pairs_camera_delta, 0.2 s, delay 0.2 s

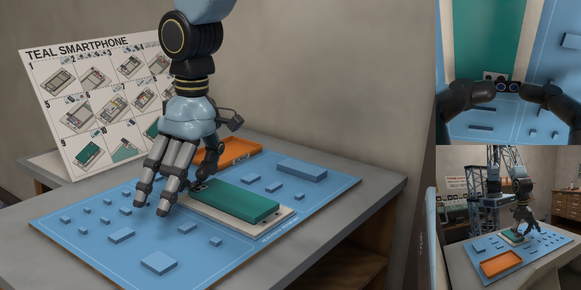R -46 72 900, -1 93 36, -59 29 -76, 24, tips 0 -26 158, 30 117 164, 0 22 160, -30 111 168. Camera 1308, 0 -93 -37

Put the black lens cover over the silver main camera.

position x=+13 y=+3 z=+11 rotation rx=+0.4 ry=+5.6 rz=+1.8 grip=-15 thumb thumb_x=+0 thumb_y=+2 thumb_z=-1 index index_x=+0 index_y=+0 index_z=+0 middle middle_x=+0 middle_y=-3 middle_z=-1 ring ring_x=+0 ring_y=+0 ring_z=+0
